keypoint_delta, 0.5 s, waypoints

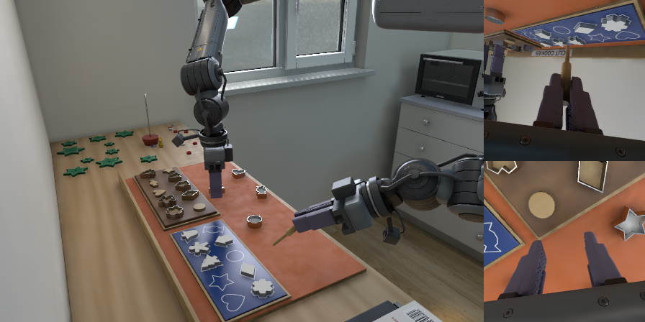R -79 433 849, 0 100 0, -9 0 100, 47. L 101 368 581, -84 47 27, -30 0 -95, 11. Base. Camera 499, -1 39 92, 100 3 0

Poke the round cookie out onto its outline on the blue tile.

R587509421498499501505499501 L500500500504500510497500490 B500500500
